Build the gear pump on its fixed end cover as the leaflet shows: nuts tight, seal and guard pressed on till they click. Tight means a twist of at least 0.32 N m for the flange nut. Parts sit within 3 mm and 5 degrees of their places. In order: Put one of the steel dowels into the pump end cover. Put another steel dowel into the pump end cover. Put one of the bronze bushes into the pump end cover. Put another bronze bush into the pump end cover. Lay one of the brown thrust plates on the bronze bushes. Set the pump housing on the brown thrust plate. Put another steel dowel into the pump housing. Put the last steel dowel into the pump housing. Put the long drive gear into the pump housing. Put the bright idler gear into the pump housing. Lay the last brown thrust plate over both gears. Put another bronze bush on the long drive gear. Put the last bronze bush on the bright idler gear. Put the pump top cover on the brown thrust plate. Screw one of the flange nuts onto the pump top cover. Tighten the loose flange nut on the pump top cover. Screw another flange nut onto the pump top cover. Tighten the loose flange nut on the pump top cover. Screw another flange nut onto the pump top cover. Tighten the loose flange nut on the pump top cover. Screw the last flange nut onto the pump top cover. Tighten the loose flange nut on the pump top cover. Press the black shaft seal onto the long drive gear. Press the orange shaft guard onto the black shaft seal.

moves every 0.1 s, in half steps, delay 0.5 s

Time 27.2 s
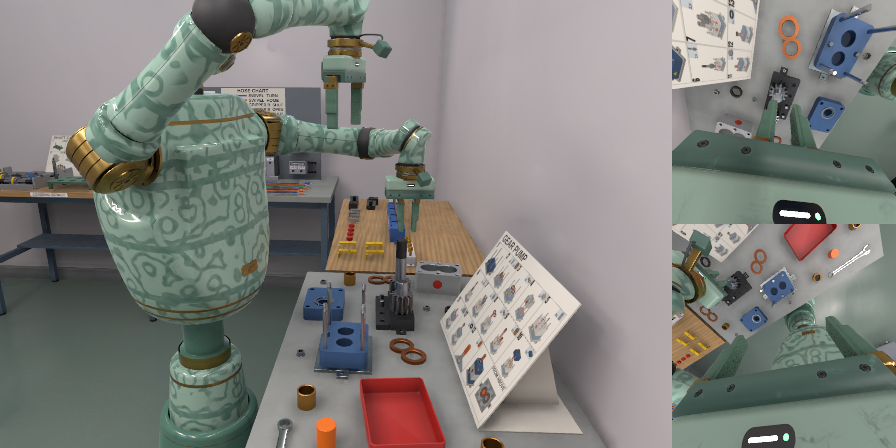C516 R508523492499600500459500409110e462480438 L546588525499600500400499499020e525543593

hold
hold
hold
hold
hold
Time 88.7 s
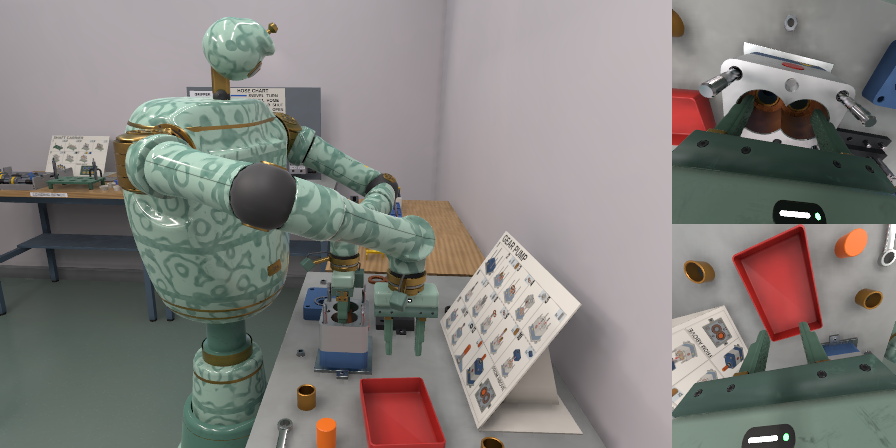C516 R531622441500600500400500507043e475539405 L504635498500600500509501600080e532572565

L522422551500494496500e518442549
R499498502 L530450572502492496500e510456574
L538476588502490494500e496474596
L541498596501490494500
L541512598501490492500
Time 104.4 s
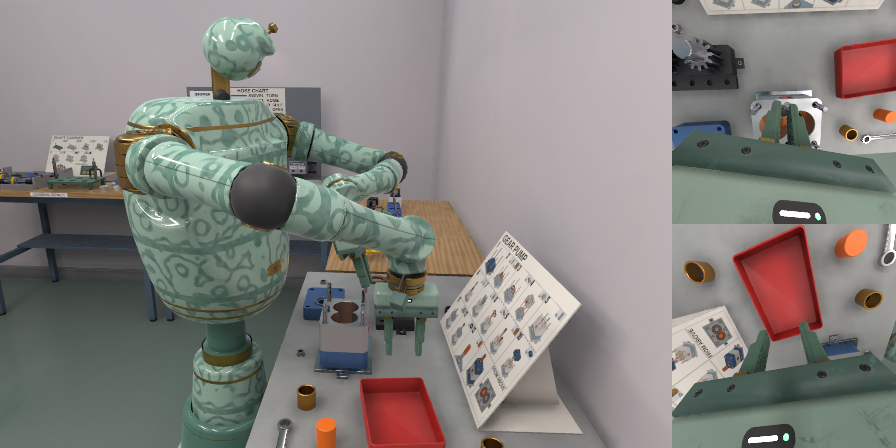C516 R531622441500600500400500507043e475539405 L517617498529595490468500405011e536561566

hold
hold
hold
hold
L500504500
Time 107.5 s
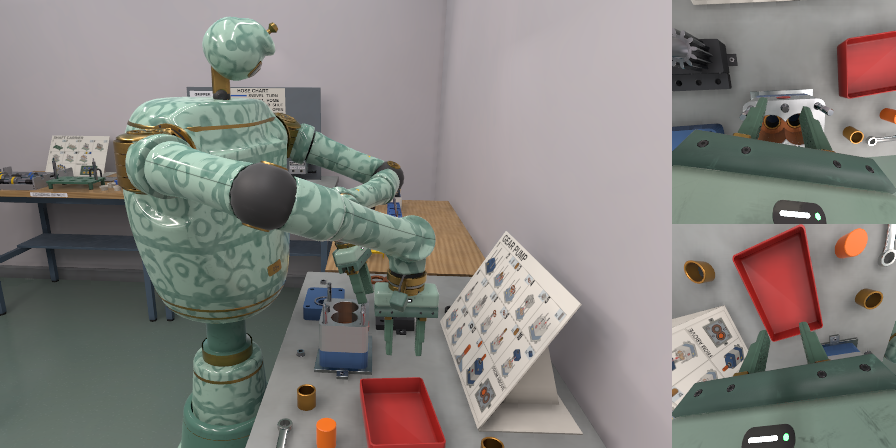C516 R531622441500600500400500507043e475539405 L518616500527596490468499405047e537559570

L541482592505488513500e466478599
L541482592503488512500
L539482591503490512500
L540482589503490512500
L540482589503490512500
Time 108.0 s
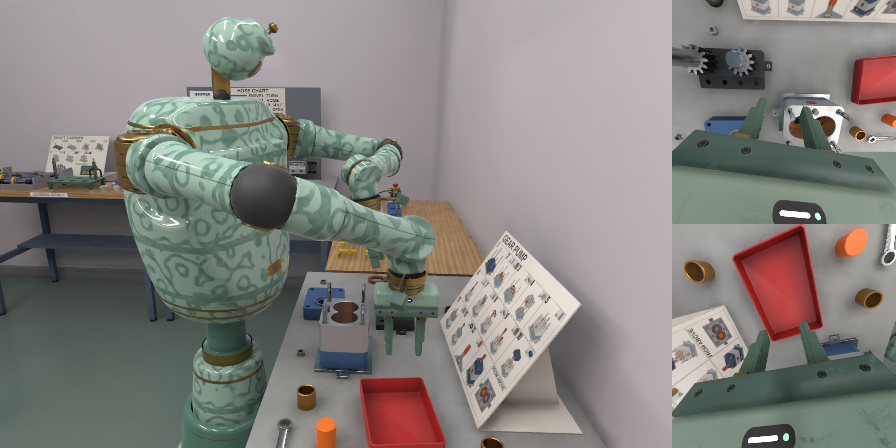C516 R531622441500600500400500507043e475539405 L527605521518598495476499403047e534550596

L539482586503490512500
L534484573502492510500
L525488554501494507500
L514494532503496503500
L505498513
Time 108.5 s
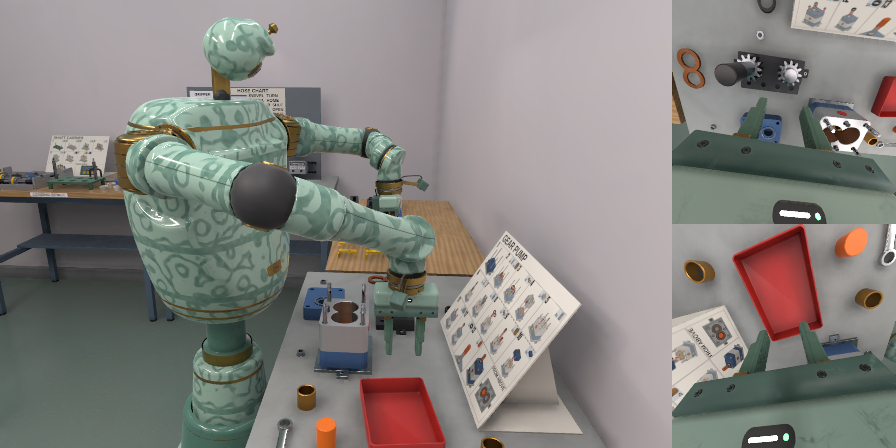C516 R531622441500600500400500507043e475539405 L539600545507600498486499401047e522544619

hold
hold
hold
L500498500
hold
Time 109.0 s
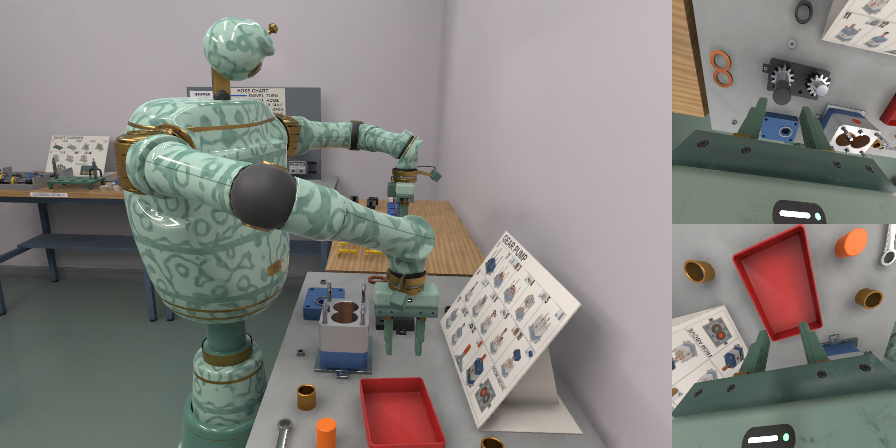C516 R531622441500600500400500507043e475539405 L546597561500600500491500400047e516541625

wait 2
L497510501
L497524501
L497534501498500499500
L498542499
L497542501
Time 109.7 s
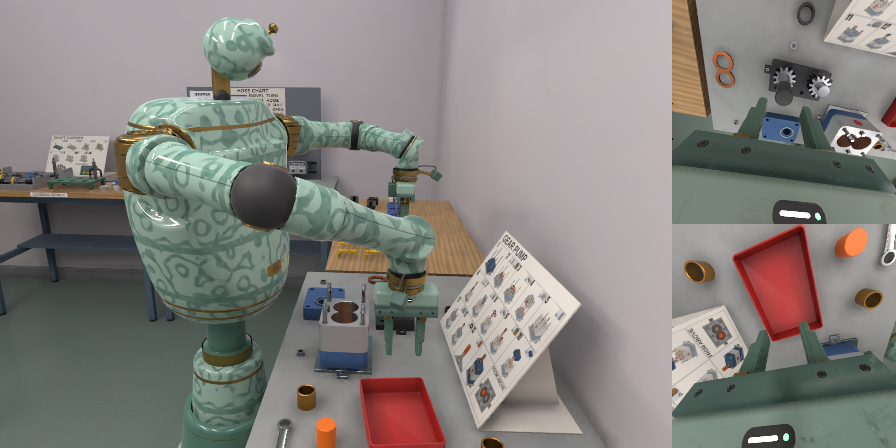C516 R531622441500600500400500507043e475539405 L546597561500600501491501400047e516541625

L499538502
L500536500
L498534499
L498526499
L500516500
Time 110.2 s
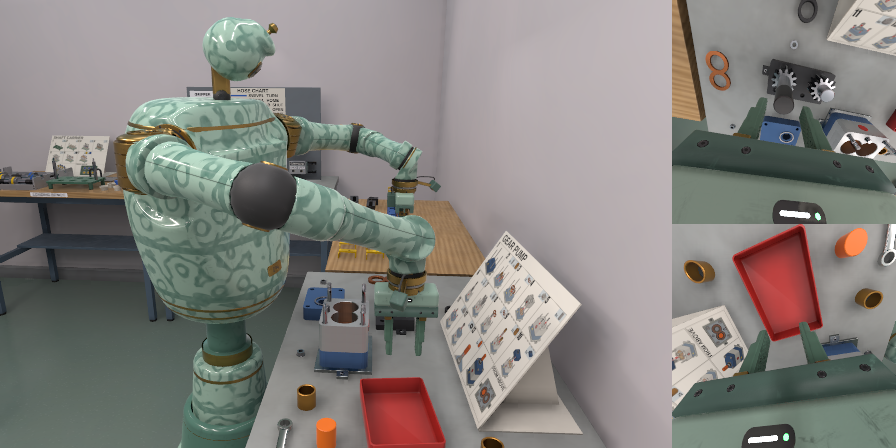C516 R531622441500600500400500507043e475539405 L545607561500600500491500400047e515544625

L499508502
hold
hold
hold
L500498500500498500460
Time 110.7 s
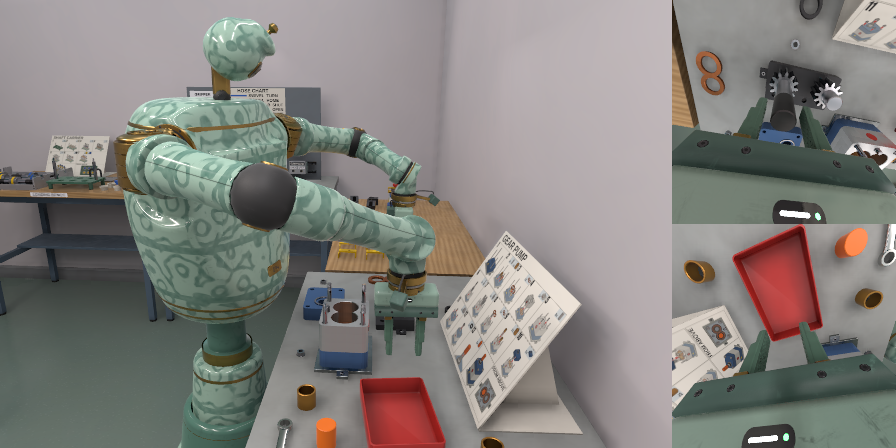C516 R531622441500600500400500507043e475539405 L546615560500600500491500400047e516547625

L500498500500498500460
L500500500500500500462
hold
hold
hold
L500488500
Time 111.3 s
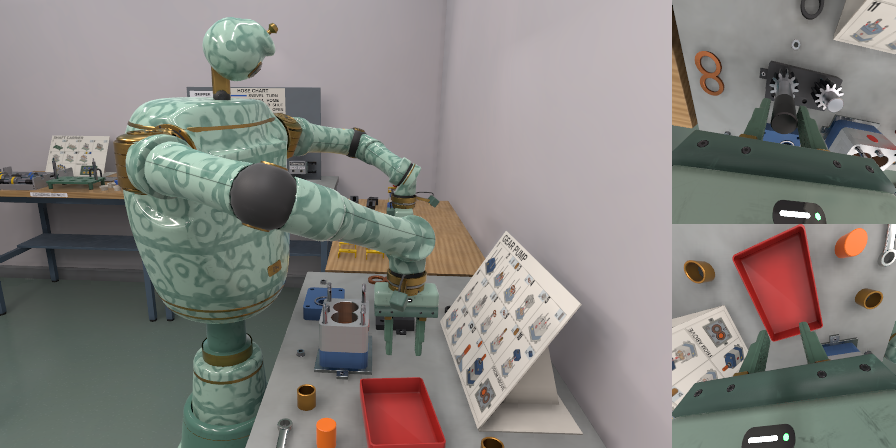C516 R531622441500600500400500507043e475539405 L546615561500600500492500400029e515547625

L498474499
L492450494
L478432486
L454422471498500499500
L429430457
L421442446
L418448443
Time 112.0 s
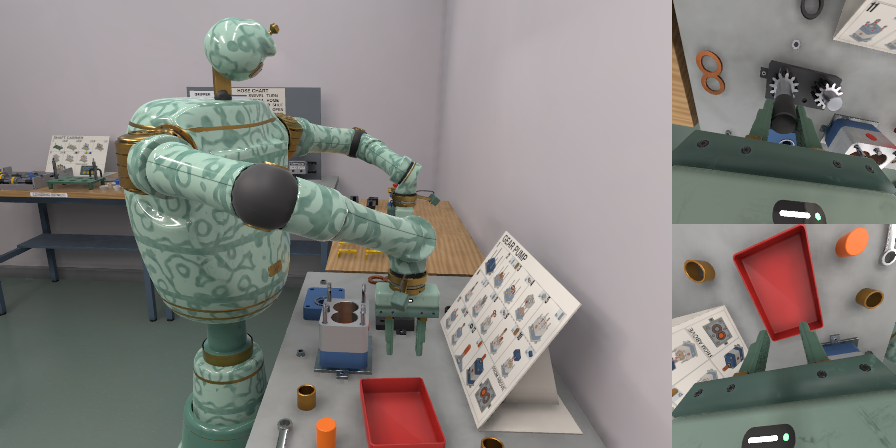C516 R531622441500600500400500507043e475539405 L545611561500600500492500400030e515546625

L420448437497500501500
L425448431
L434448421
L443446415
L454446409
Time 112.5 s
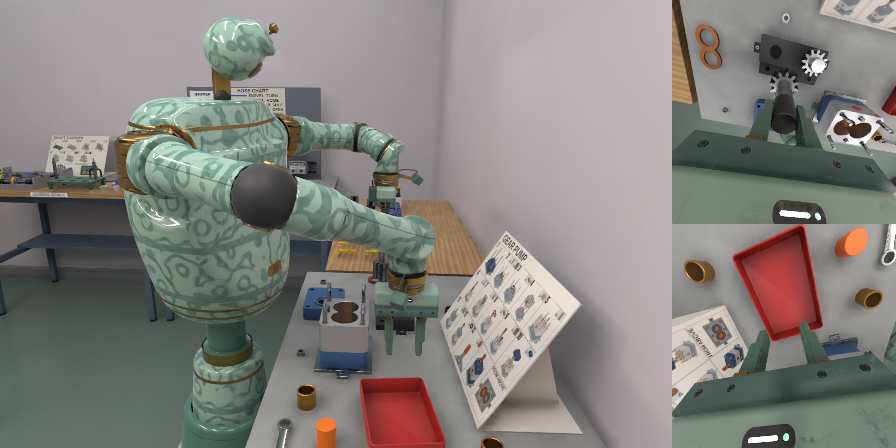C516 R531622441500600500400500507043e475539405 L528596550500600501492501400030e520542621

L464448406498498499500
L471456405
L475468406e521474391
L479492421e513500410
L484514441e507514433
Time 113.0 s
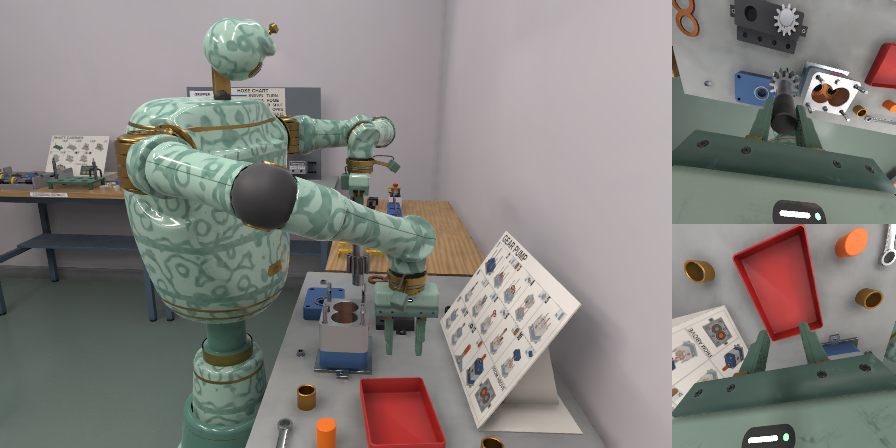C516 R531622441500600500400500507043e475539405 L512584529498600500492500400030e535534597

L490520467e502514460
Re499506497 L495514487e500512485
L496504498e501504494
Le501500498
Le500494500
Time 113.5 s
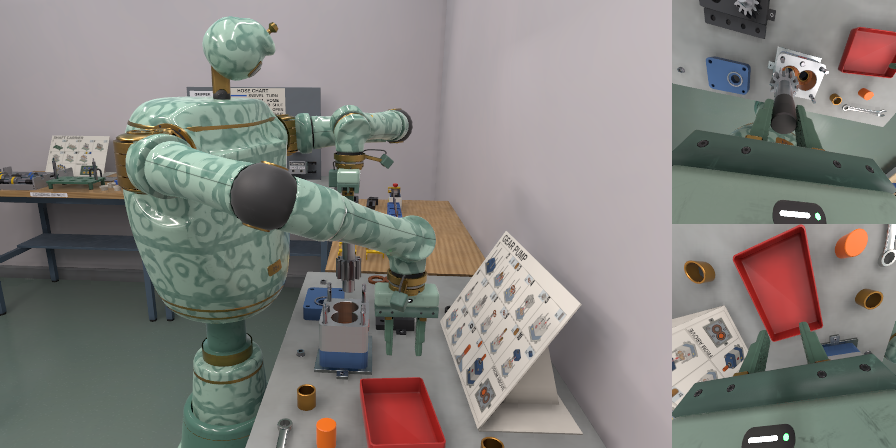C516 R531622441500600500400500507043e475539405 L506582507499600499493499400030e540531571

Le500494500
Le500494500
Le500492500
L498490499e500492500
Le499488502
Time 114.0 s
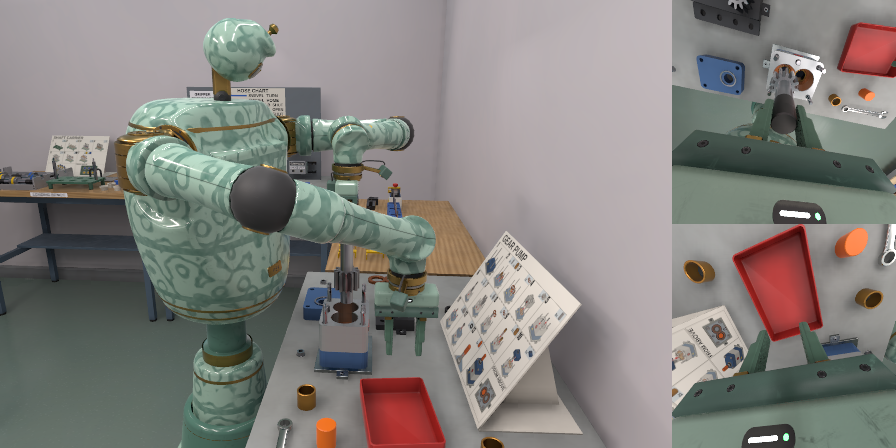C516 R531622441500600500400500507043e475540404 L505585505499600500493499400030e541534568

hold
hold
hold
hold
hold
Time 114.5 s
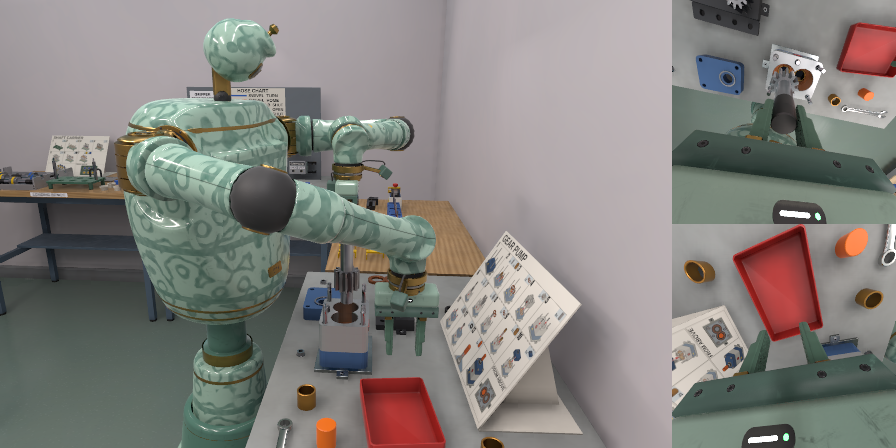C516 R531622441500600500400500507043e475540404 L505585505498600499493499400030e541534568

L497488501
hold
hold
hold
L498496499
L498502499
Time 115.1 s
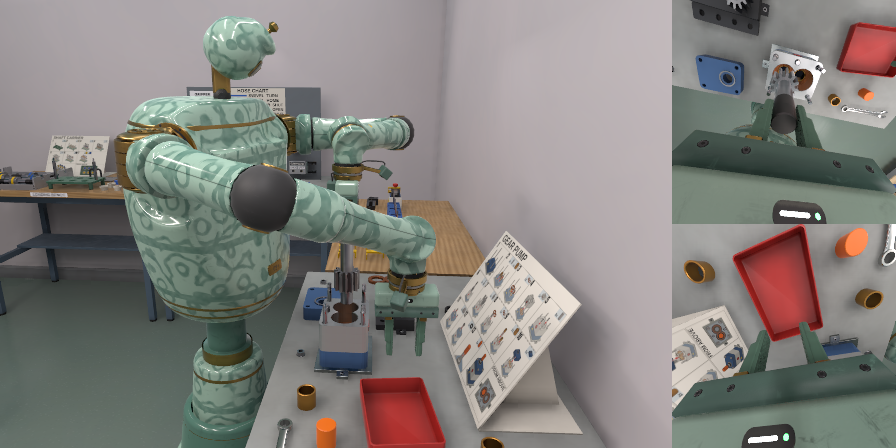C516 R531622441500600500400500507043e475540405 L505585505498600499493499400030e541533568

L497506501501500503500
L497508501
L497514501
L497516501
L497522501
L499526502
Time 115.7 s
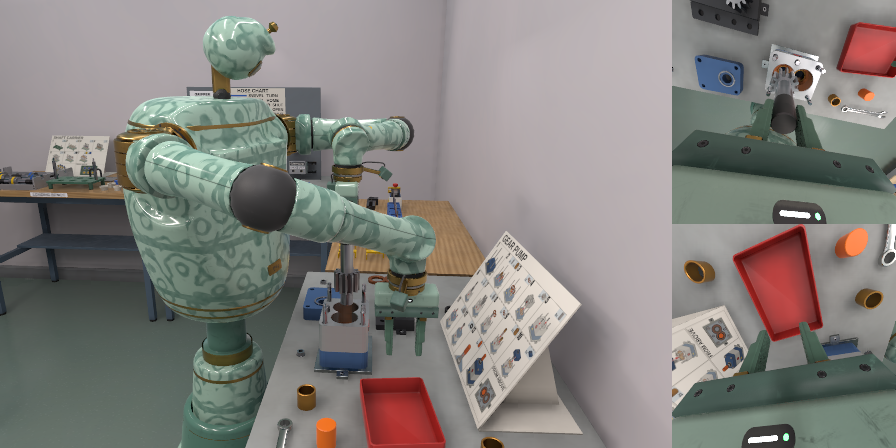C516 R531622441500600500400500507043e475540405 L505587505498600499493499400030e541535568

L499528502
L499528502
L497530501
L497528501e496536500
L497524501503502499500e496534498
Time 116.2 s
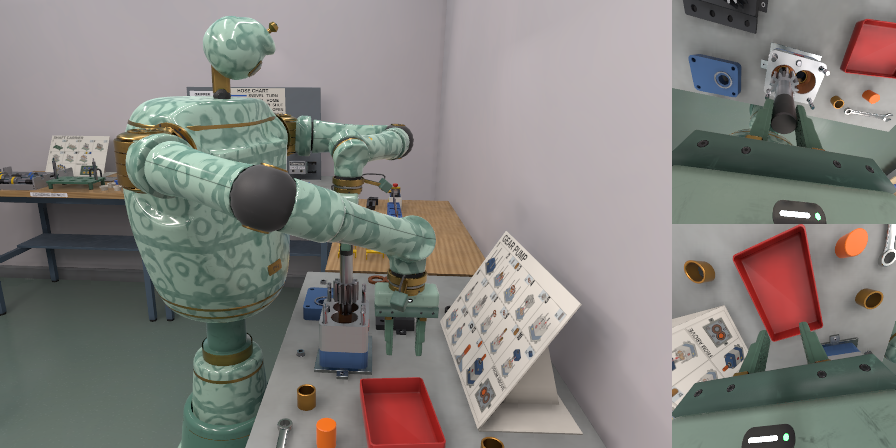C516 R531622441500600500400500507043e475540405 L505594505497600499493499400030e540542569

L497520501e496522498
L497516501e498512504
L497512501500500500500e497510501
L497504501e499504502
L499498502e500498500
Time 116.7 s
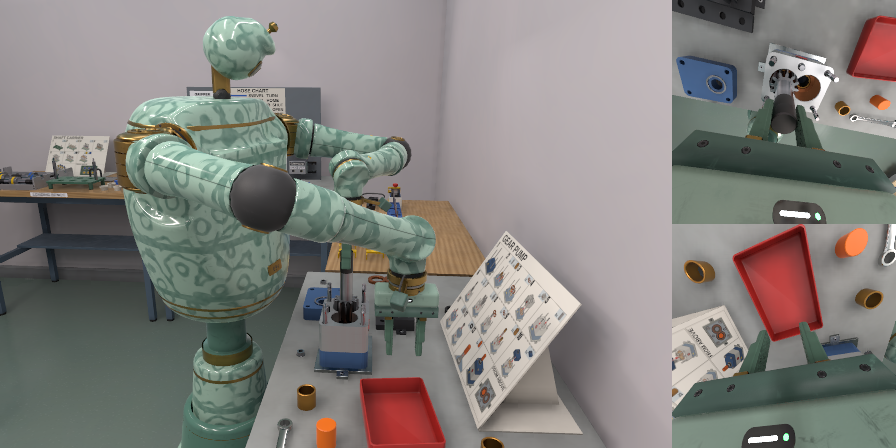C516 R531622441500600500400500507043e475540404 L505605505498600500493500400030e539552569

L498494499e503494499
L497494501e503494499
Le501496498
Le500496500
hold
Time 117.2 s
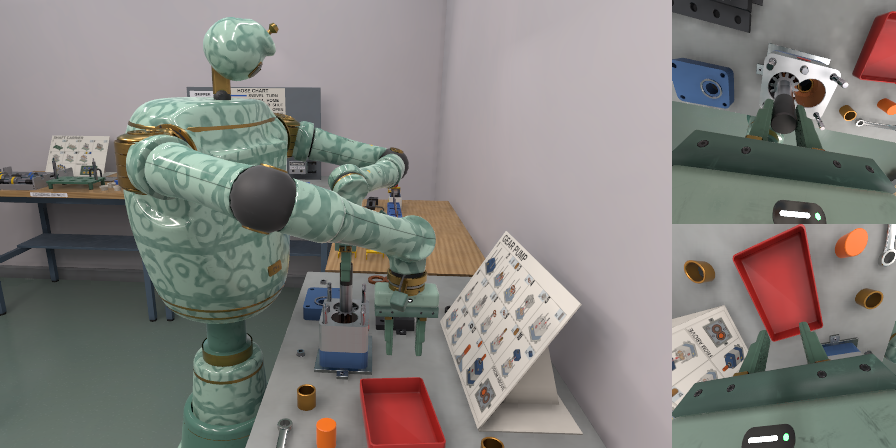C516 R531622441500600500400500507043e475540404 L505611505498600500493500400030e538555570

hold
hold
L498504499500500500510
hold
hold
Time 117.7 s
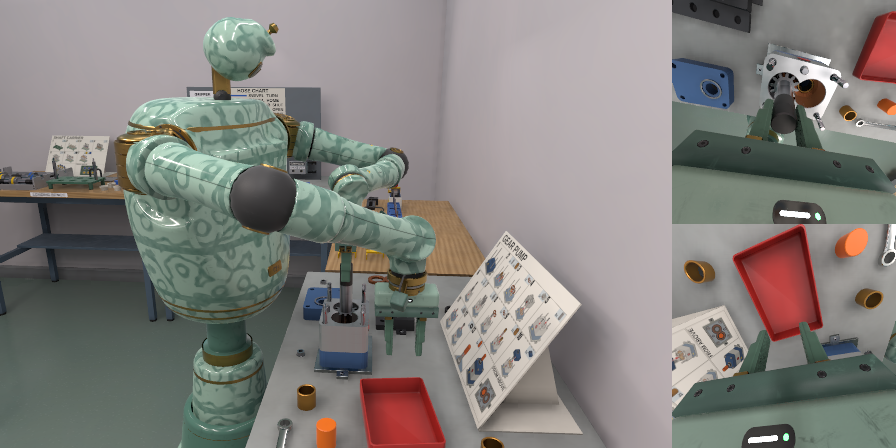C516 R531622441500600500400500507043e475540404 L505611505498600500493499400030e538555570

hold
R500498500500502500500 L499496502
R499498502500512500500 L499480502
R500498500500524500500 L499462502
R498500499500540500500 L505438504500502500500
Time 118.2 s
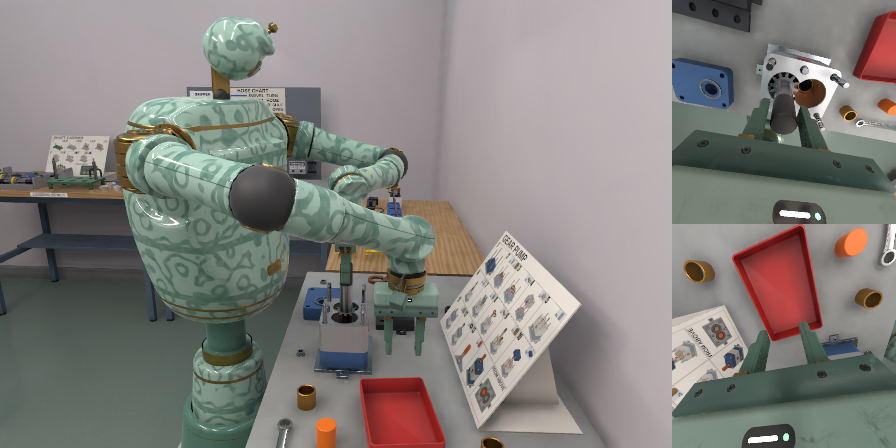C516 R531622441500600500400500507043e475540404 L505611505498600500493499400040e538556570

R498500499500552500500 L513420510501504503504
R499498502500560500500 L529432523502512505500
R499498502500562500500 L546458539501520507500
R499500502500560500500 L560492552502524510500
R499500502500558500500 L567520557504526511500e484530572
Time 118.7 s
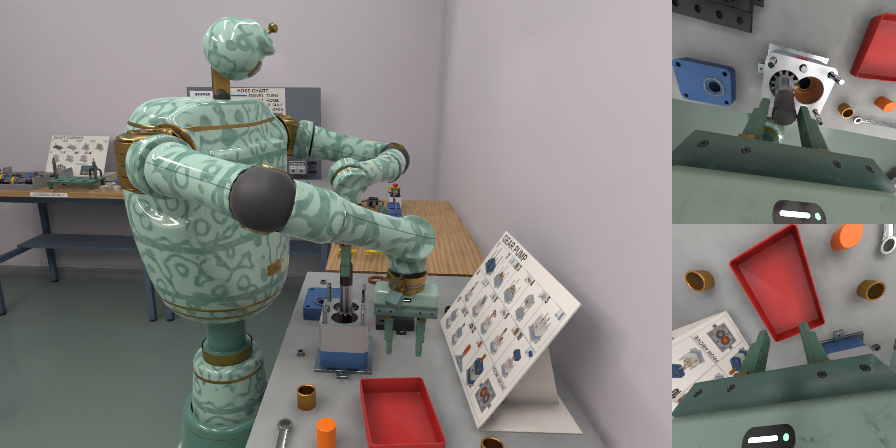C516 R531622441500600500403500525043e475541404 L506603505498600499492499400040e539549570

R500500500500546500500 L571534559504528511500e481538566
R500498500500530500500 L571540559505528509500e480534557
R499498502500514500500 L567542557505526509500
L565542556506526507500
L559546551504524506500
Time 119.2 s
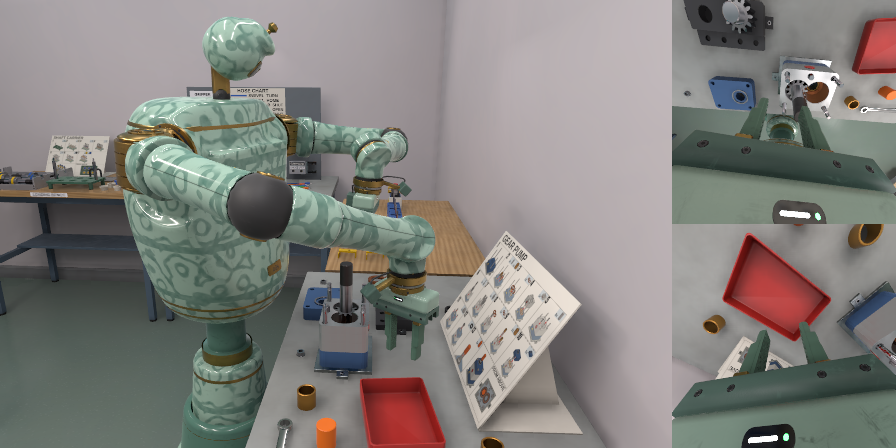C516 R531622441500600500433500574043e474543404 L519596516491600502474499404044e538545585

R498500499500500500500 L549552543504520506500
L537556531504514502500
L524556519503510499500
L513546510502506501500
L505530504
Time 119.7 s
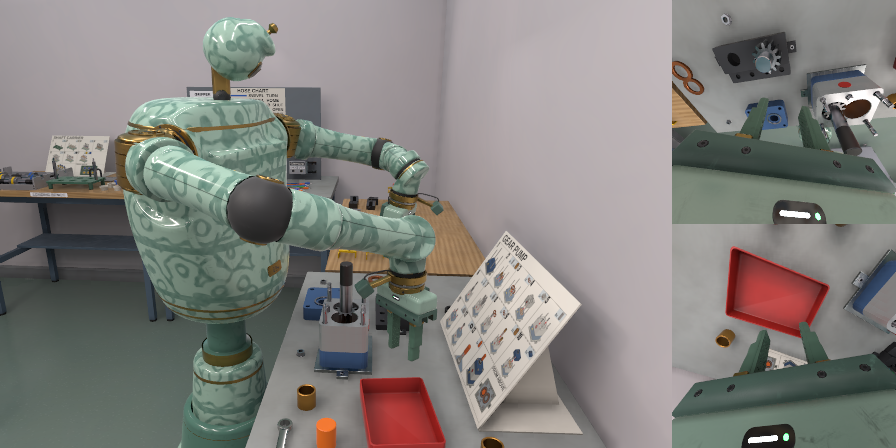C516 R531622441500600500444500583043e474544404 L537607531483598509450499413044e533553597

L501514503
hold
hold
hold
hold
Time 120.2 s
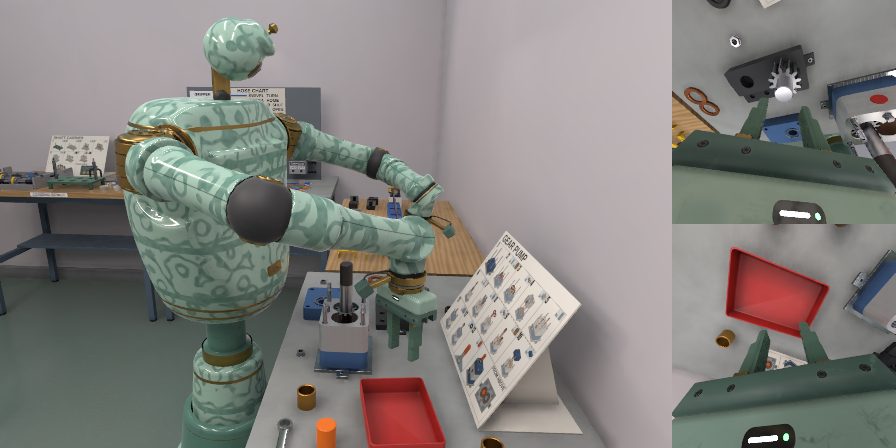C516 R531622441500600500444500583043e474544404 L544620537482598512443500418044e531560598

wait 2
L498508499
L500518500
L500526500
L500532500498502499500
L500534500e490526498
L497530501
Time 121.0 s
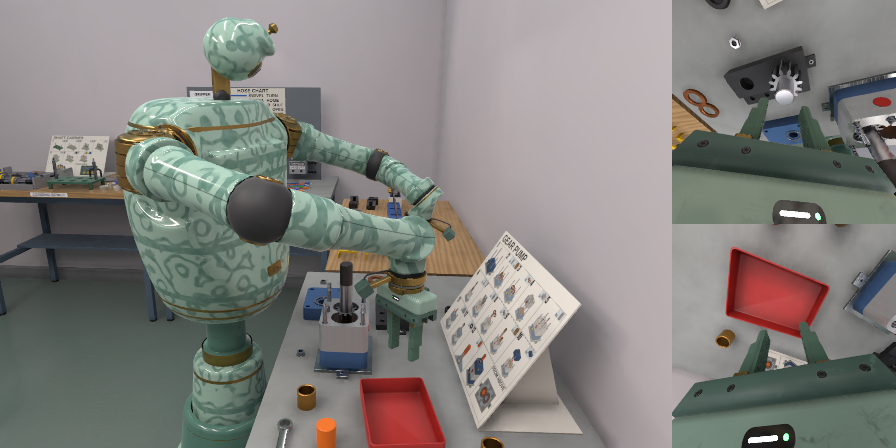C516 R531622441500600500444500583043e474544404 L544622537482598512443500418044e531560598

L497522501501500498500
L500514500
L500508500
hold
hold
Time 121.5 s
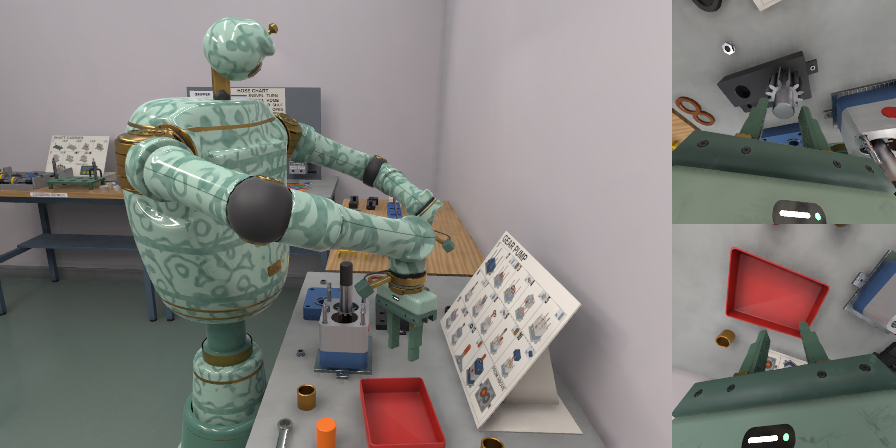C516 R531622441500600500444500583043e474544404 L544630537483598512443499418044e529566597

L498498499500500500460
L498498499500500500460
L500500500500500500471
hold
hold
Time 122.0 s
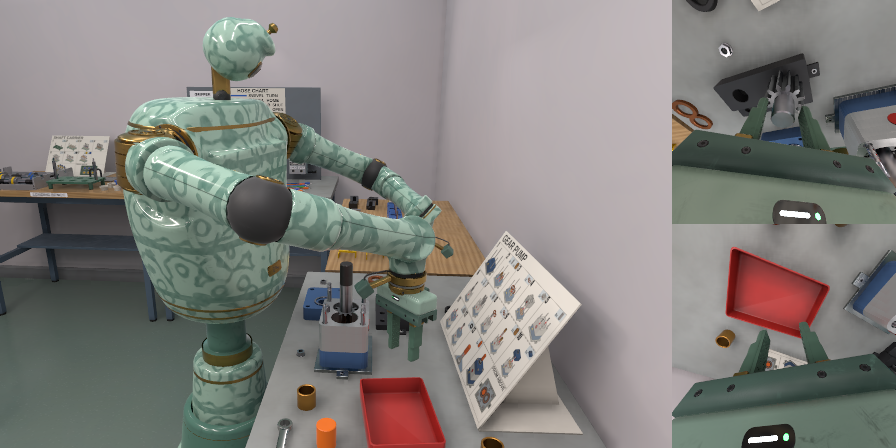C516 R531622441500600500444500583043e474544404 L544632537483598512443500418044e528567597

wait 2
L498480499
L499456497
L500422489
L501396477
L504396454498504499500
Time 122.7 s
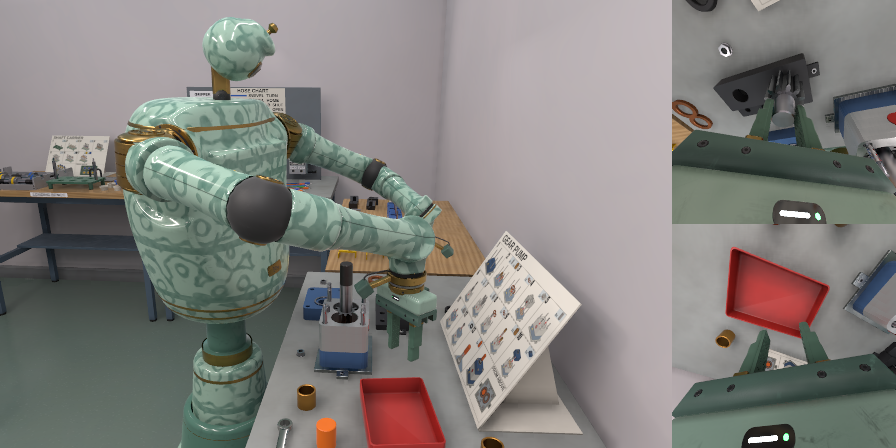C516 R531622441500600500444500583043e474544404 L544632537483598512443500418030e528567597

L508410431498506499500
L509428413498506499500
L508440401498508499500
L500446400500510500500e518478401
L488446401500510500500e511478404
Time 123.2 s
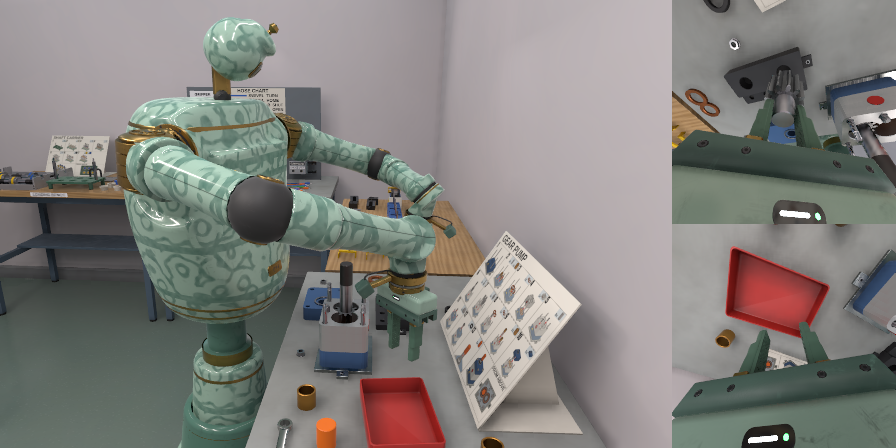C516 R531622441500600500444500583043e474544404 L544614532483598512442500419030e533556594

L469446410498510499500e506466420
L452444425498510499500
L430444444498510499500
L414444463500510500500
L404448480500510500500
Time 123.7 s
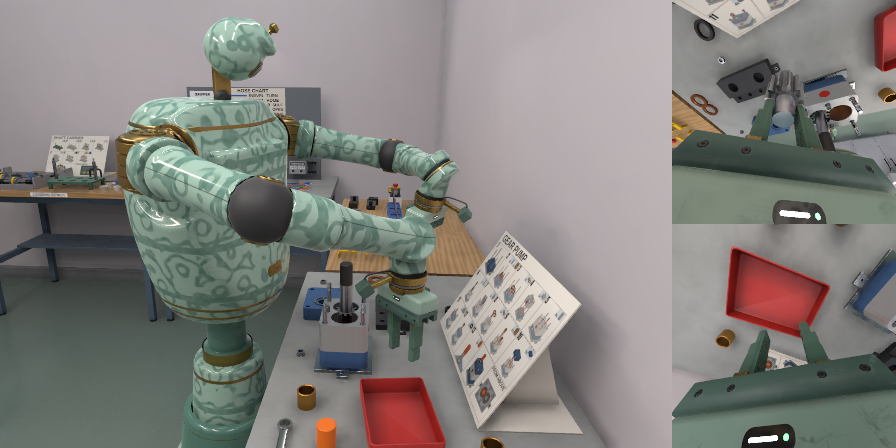C516 R531622441500600500444500583043e474544404 L545599506483598514436499424030e540549569

L400454490500510500500
L399466496499508502500e496480479
L407482499499506502500e495494476
L431516499499506502500e495514476
L457548499
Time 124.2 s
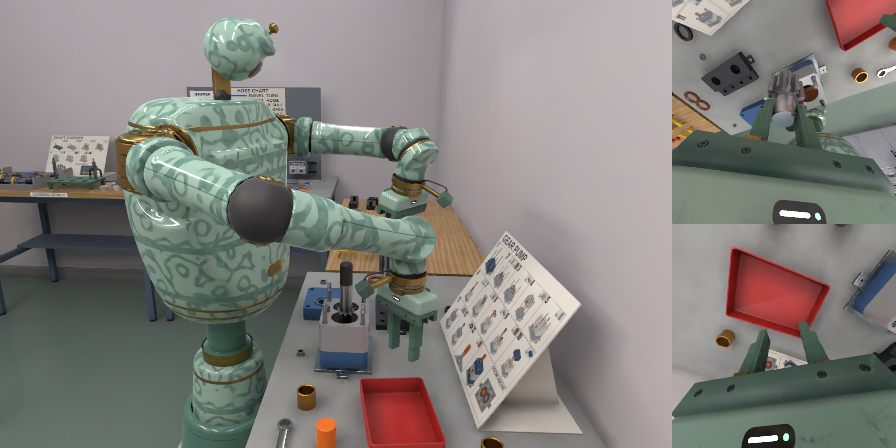C516 R531622441500600500444500583043e474544404 L525586493485598515428500430030e540537556

L480568502
L494572504
L498558504502500501500
L499538502e493540501
L500516500e496522500
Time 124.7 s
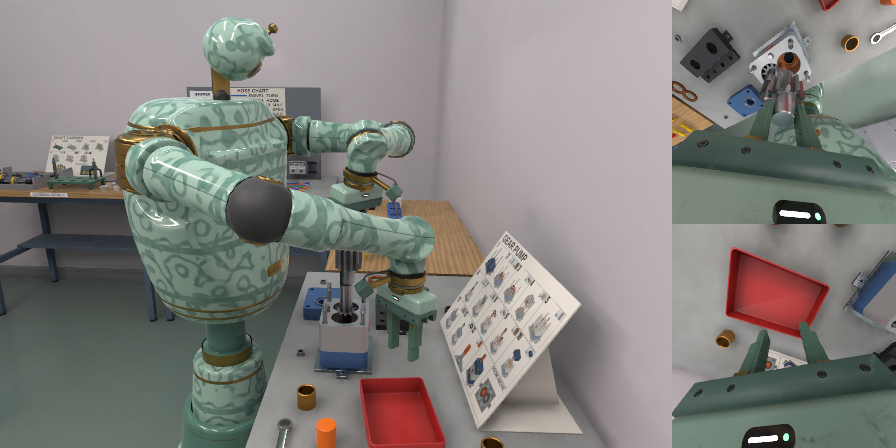C516 R531622441500600500444500583043e474544404 L505588492486598515424499435030e538539550

Le499504502
L499494502
hold
hold
hold
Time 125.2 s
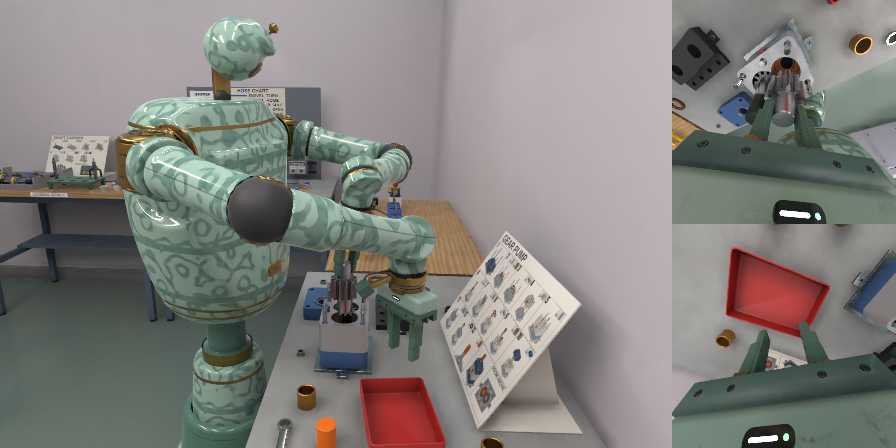C516 R531622441500600500444500583043e474544404 L504602492485598515424499435030e537551551

hold
L500498500500502500500
L500502500
L500506500
L500510500
L498514499502502501500
L497516501
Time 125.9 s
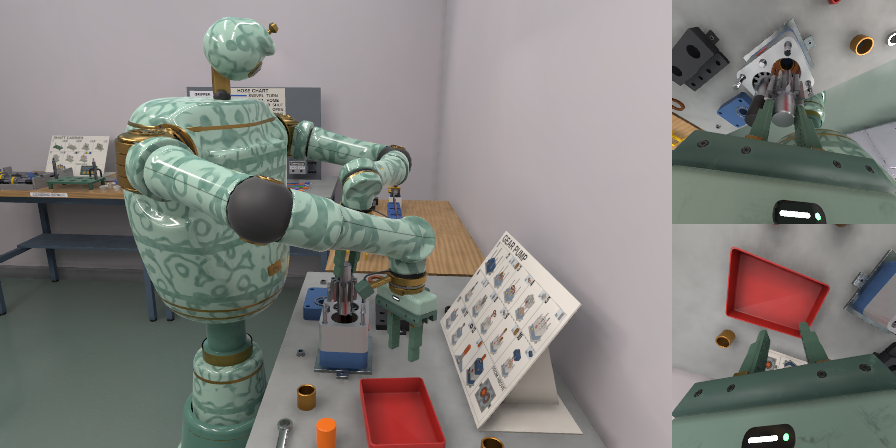C516 R531622441500600500444500583043e474544404 L504603492485598515424499435030e537552551

L499520502
L499522502
L500524500
L498524499
L497524501
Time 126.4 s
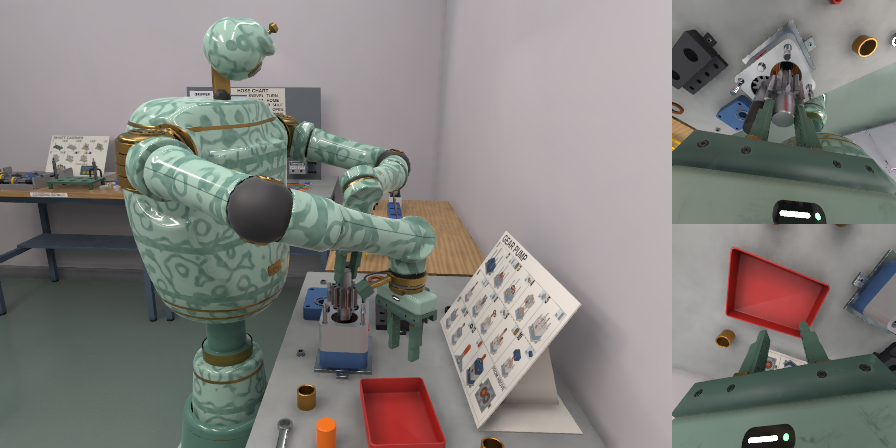C516 R531622441500600500444500583043e474544404 L504607492486598516423499436030e536555551

L497526501
L499526502
L499524502
L497520501e490526502
L497518501e490524502
